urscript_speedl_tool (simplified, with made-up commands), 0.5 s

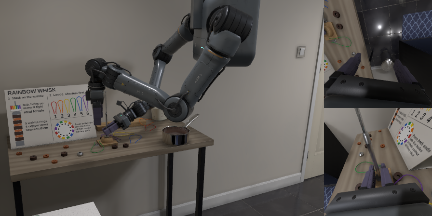R -275 549 1549, -79 46 -41, -46 0 89, 20. L -252 391 1258, 0 100 0, 12 0 -99, 94. Base. Camera 617, 0 26 96, 100 -2 0

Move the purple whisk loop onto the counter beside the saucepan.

right: speedl(in_tool([-0.009, 0.000, -0.054, 0.00, 0.00, 0.00]), a=5)
right: rq_move(163)
left: speedl(in_tool([0.000, 0.000, 0.000, 0.00, 0.00, 0.00]), a=5)
left: rq_move(0)
set_base([0.000, 0.000, 0.000])
